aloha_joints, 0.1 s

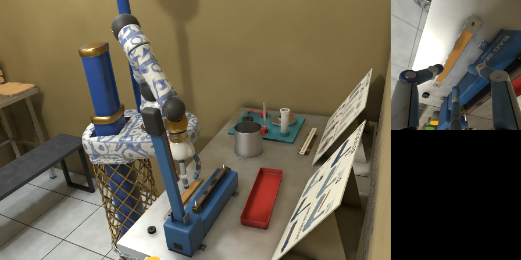R joints 96 29 38 119 -30 35 -19, 244 -375 879, 6 -8 -100, 94 -33 8, 54, tips 0 -36 146, 30 17 146, -30 17 146. Torso joints 514. Base. Camera 476 -1286 1533, -17 88 -45, 98 15 -10
[1.683, 0.507, 0.666, 2.080, -0.515, 0.613, -0.339, 0.38, 0.000, -0.036, 0.146, 0.030, 0.017, 0.146, -0.030, 0.017, 0.146, 0.514, 0.000, 0.000, 0.000]

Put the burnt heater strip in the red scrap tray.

[1.772, 0.352, 0.765, 2.159, -0.411, 0.543, -0.392, 0.31, 0.000, -0.031, 0.146, 0.026, 0.015, 0.146, -0.026, 0.015, 0.146, 0.513, 0.000, 0.000, 0.000]
